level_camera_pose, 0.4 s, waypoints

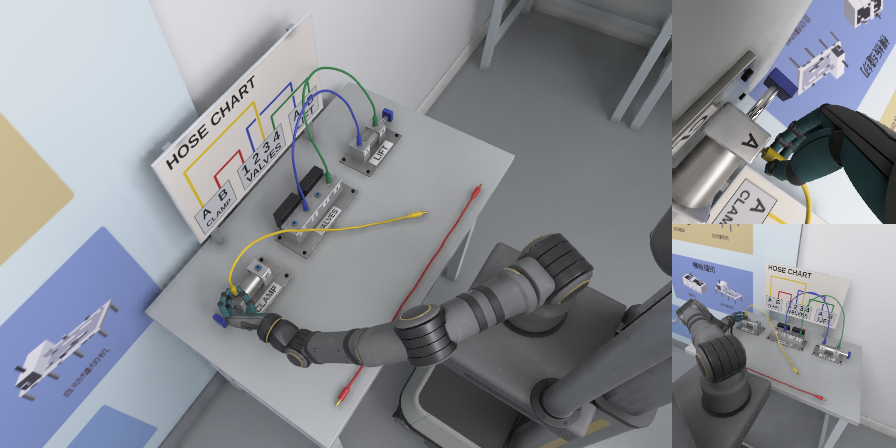R -304 1073 455, -36 6 93, -93 -7 -35, 8, tips 12 27 105, 19 47 106, 5 49 104. Base. Camera 1152, -6 86 50, 100 7 0
R424768364464506593407493465008t500500500i500500500m500500500 B500500500

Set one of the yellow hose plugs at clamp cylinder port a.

R424768364464506593407493465011t500499500i500501500m500501500
